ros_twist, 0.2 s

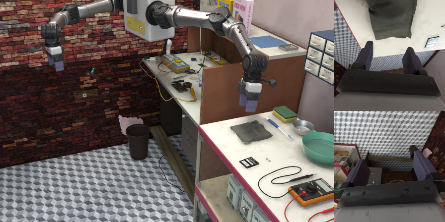R 601 92 1031, 0 0 -100, 0 -100 0, 94. L 101 918 1018, 15 8 -98, 44 88 14, 64. Base. Camera 1038 1730 1667, -49 -72 -49, -83 56 0

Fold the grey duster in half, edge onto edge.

right_twist: {linear: {x: 0.000, y: 0.000, z: 0.000}, angular: {x: 0.00, y: 0.00, z: 0.00}}
right_gripper: {position: 0.094}
left_twist: {linear: {x: 0.008, y: -0.088, z: 0.080}, angular: {x: -0.53, y: 0.00, z: -0.37}}
left_gripper: {position: 0.094}
cmd_vel: {linear: {x: 0.000, y: 0.000}, angular: {z: 0.00}}
